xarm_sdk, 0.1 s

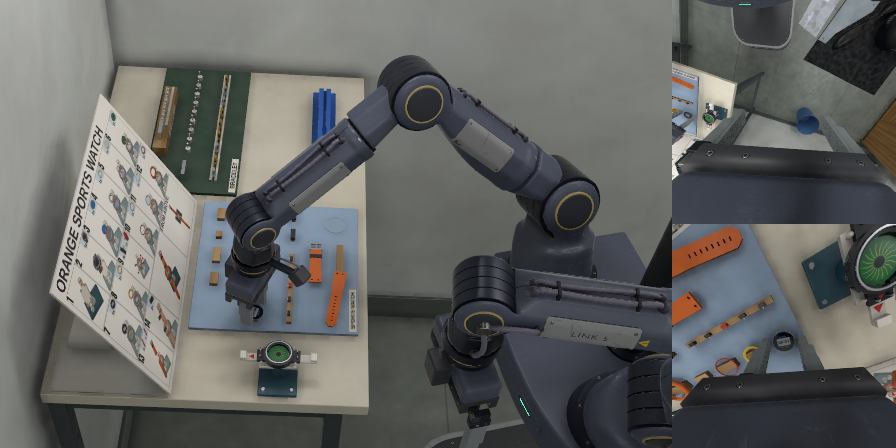R 576 -207 31, 0 0 -100, 61 79 0, 40. L 400 198 321, 0 0 -100, 0 100 0, 110. Base. Camera 763 766 1384, -21 -63 -75, -97 25 6
right.set_servo_cartesian([576.0, -206.8, 31.0, -179.9, 0.0, 142.5])
right.set_gripper_position(310)
left.set_servo_cartesian([399.7, 197.7, 321.1, -180.0, -0.1, 180.0])
left.set_gripper_position(850)
base.move(0.0, 0.0, 0.0)

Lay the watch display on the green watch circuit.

right.set_servo_cartesian([576.0, -207.1, 28.4, -179.9, 0.0, 142.5])
left.set_servo_cartesian([399.6, 197.7, 321.2, -180.0, -0.1, 180.0])
